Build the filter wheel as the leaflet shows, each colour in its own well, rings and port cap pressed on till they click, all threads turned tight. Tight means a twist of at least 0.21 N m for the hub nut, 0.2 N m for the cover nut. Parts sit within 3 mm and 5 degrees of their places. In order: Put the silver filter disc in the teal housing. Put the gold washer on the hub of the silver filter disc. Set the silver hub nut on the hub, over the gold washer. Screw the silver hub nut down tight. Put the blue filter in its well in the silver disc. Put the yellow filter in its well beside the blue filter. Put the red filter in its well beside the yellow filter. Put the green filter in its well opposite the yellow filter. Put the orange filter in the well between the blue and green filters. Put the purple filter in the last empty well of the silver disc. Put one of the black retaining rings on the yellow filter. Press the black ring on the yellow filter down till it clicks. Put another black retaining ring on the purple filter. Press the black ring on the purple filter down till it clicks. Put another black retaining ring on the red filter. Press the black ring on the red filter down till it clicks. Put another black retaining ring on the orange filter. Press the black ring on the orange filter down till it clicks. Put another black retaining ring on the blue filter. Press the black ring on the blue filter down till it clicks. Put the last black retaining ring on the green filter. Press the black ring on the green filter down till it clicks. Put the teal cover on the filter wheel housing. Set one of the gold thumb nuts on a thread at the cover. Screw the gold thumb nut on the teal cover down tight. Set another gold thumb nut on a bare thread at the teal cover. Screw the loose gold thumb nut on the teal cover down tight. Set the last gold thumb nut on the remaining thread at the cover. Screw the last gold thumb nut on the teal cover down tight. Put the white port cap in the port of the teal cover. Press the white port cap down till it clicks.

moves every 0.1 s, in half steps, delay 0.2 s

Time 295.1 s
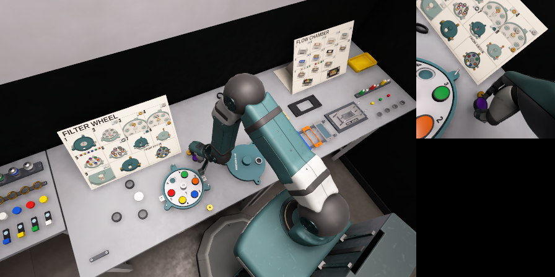C561 R503760365500600501432500573014t515527624i515568625m506544563e526619345

R427504429498476501500
R437504438498478501500
R447504449500482500500
R461506463501488502500
R476506475498492501500
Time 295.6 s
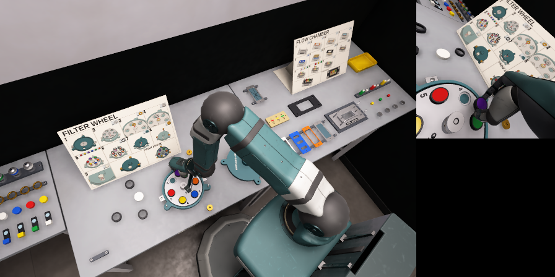C561 R485761348501600500418500557014t515527624i515568625m506544563e514620332

R488504485
hold
R497500499501500502500
hold
hold
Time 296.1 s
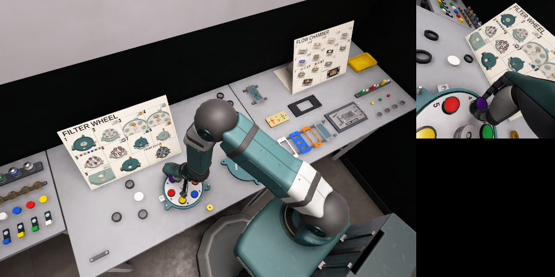C561 R482762345500600500416500554014t515527624i515568625m506544563e512621330

hold
R500508500
R501518502
R501520502
R502520499t500507498i501493498
R502516499t500502500i500497500
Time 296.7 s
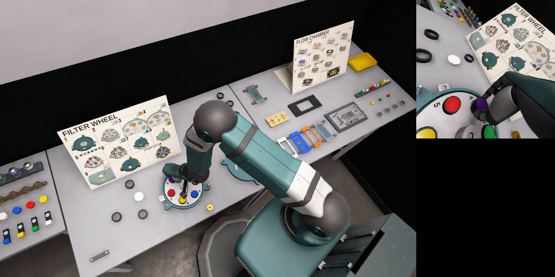C561 R482764345500600500416500554014t515527624i515568625m506544563e511624330

R500510500t500499500i500501500
Rt500497500i500503500
R500504500t500495500i500506500
Rt500492500i500506500m500499505
Rt500492500i500504500m500500506
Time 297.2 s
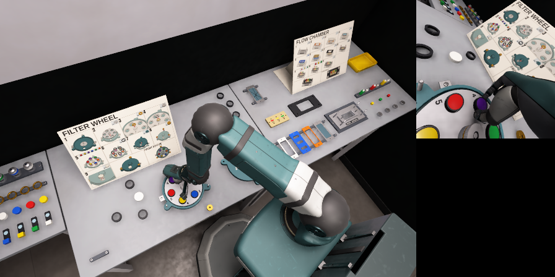C561 R482767345500600500416500554017t515525624i515571625m506544563e511626331

Rt500492500m500501507
Rt501494500i500504500m500500506
R500500500m500499505
R502488499t501494501i500505501
R499476496500498500500t500489501i500512501m500500502
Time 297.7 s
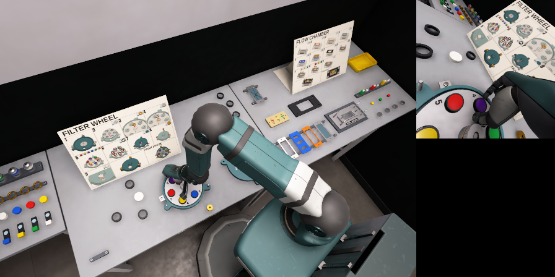C561 R482767345500600500416500554023t515520624i515572625m506544571e511626331

R486474479500492500500t500488500i500508500
R470476460502484499500t500494500i500503500
R455486440504476499500t500501500
R444494429504472499500t500504500
R442500423506468498500
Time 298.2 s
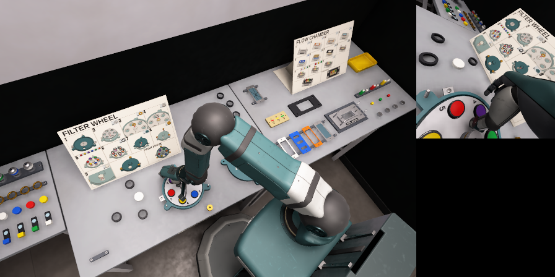C561 R477762339501600501412500547039t516509624i515582626m506544574e509621324

R442502421506468498500
R440506422506470498500
R442510423506472498500
R452510432504476501500
R463510445503482501500
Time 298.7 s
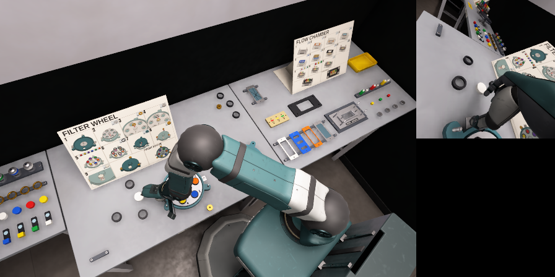C561 R462762319502600507402500519035t516512624i515581626m506544574e502623308

R473510461500488500500
R482510475500494500500
R491506486
hold
R501500497
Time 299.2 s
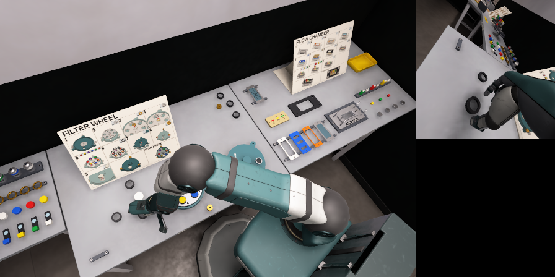C561 R453765308501600509400500507035t516512624i515581626m506544574e499626302

R502500499500500500500
R500500500
hold
R500502500
R500508500
R498516501
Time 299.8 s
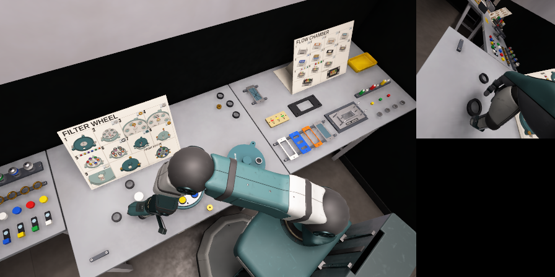C561 R453765308501600509400500507035t516512624i515581626m506544574e499626302

R498522501
R500524500t500504500i500495500
R501520502
R501514502i500495500
R500508500t500504500i500494500
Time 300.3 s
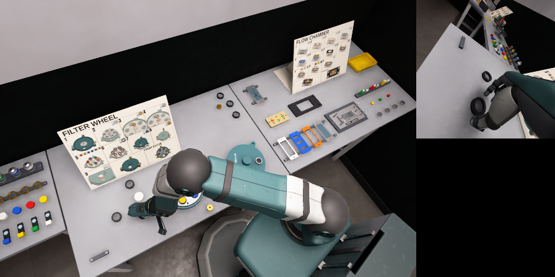C561 R453771308501600509400500507031t516515624i515577626m506544574e498631302

Rt500504500i500494500
hold
Rt499504500i500493500
Rt499505500i500493500
Ri500492499
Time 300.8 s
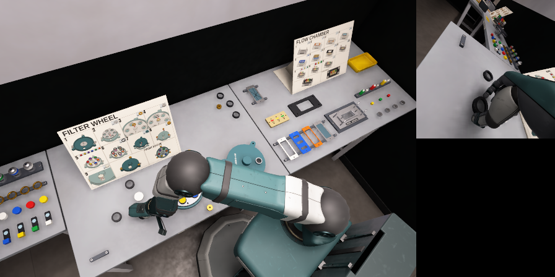C561 R453771308500600509400499507025t515519625i515573626m506544574e498632302

R504502501t500501500i500495499
R505492502t501504499i502491498m500500499
R506476506t501509498i502488497m500500497
R513464519500504500500t501511498
R529460532500508500500t500507499i500494499m500500497
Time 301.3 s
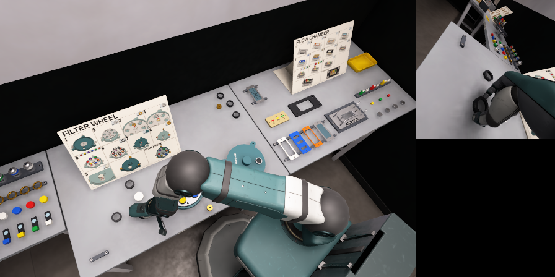C561 R453769308501600509400500507022t515520624i515570625m507544573e498630302

R547464547499514498500t500506499i500495499m500500497
R563472556499516498500m500500497
R576480551500516500500t501507499i501493499m500500497
R586488543500516500500t501509499i501492499m500500497
R593494528500514500500t501510498i501491498m500500497
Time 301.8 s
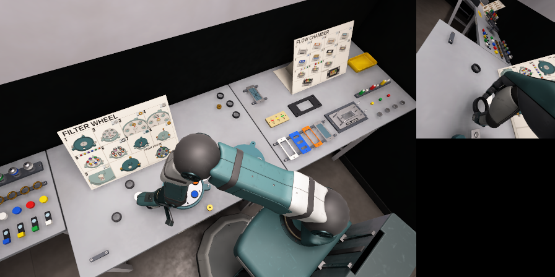C561 R467760320502600509402500519022t515520624i515570625m507544568e504620311

R591500516500512500500t501511498i501490498m500500497
R580504505500508500500t501511498i502488497m500500497
R565506498499506498500m500501498
R545508494t501509498i502490498m500501498
R528510496t500505499i500494499m500501499
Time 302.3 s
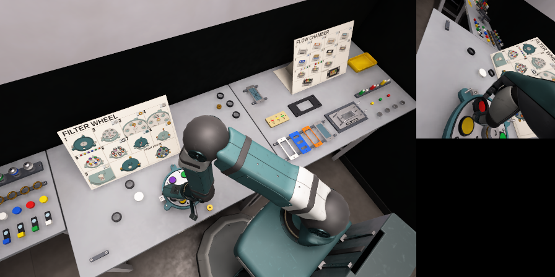C561 R488760323502600509404500529021t515521624i515570625m507544564e507620318

R515506499i500495499m500500501
R506502500500500500500m500500503
hold
hold
hold
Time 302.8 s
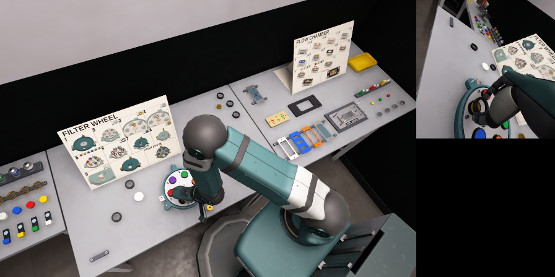C561 R494761322503600509405500530022t515520624i515570625m507545566e506622319

R496508501
R494516502
R496520501
R499520498t500504499i500496499m500499501
R500516500t500501500i500499500m500500501
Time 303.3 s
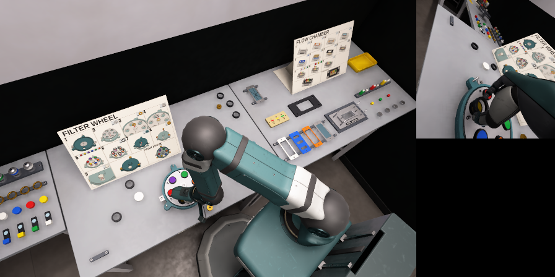C561 R493765322503600509405500530022t515520624i515570625m507545566e505625320

R500510500t500499500i500501500m500501500
R500504500t500497500i500503500m500501499
Rt500495500i500505500
Rt500494500i500507500m500499504
Rt500498500m500498506
